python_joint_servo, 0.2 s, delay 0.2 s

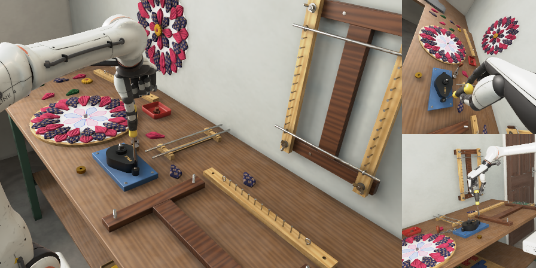R joints -24 -14 106 3 63 -60, 475 262 1044, 10 -4 -99, 54 84 2, 12, tips 26 42 176, 26 88 178, 9 64 89, -14 61 79, -31 59 73. Torso joints 335. Base. Camera 7 -564 1524, 57 65 -50, 77 -64 5
arm.servo_j([-0.414, -0.239, 1.847, 0.052, 1.097, -1.041])
arm.gripper.move(0.012)
arm.move_thumb(0.026, 0.042, 0.176)
arm.move_index(0.026, 0.088, 0.178)
arm.move_middle(0.009, 0.064, 0.089)
arm.move_ring(-0.014, 0.061, 0.079)
arm.move_little(-0.031, 0.059, 0.073)
torso.move(0.335)
base.move(0.000, 0.000, 0.000)

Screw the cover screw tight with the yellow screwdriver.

arm.servo_j([-0.297, -0.093, 1.717, 0.217, 1.451, -1.789])
arm.gripper.move(0.000)
arm.move_thumb(0.030, 0.079, 0.162)
arm.move_index(0.028, 0.053, 0.164)
arm.move_middle(0.009, 0.063, 0.090)
arm.move_ring(-0.015, 0.061, 0.079)
arm.move_little(-0.030, 0.059, 0.073)
